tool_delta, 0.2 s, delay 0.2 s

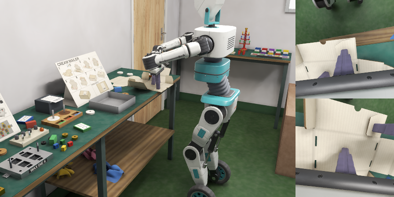R 51 680 2199, -12 97 -23, -44 -26 -86, 0. L 85 676 2081, 8 99 14, -47 16 -87, 0. Base. Camera 696, 0 34 94, 100 -1 0

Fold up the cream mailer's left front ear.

R501497507500500500501 L511501469495504536500 B500500500
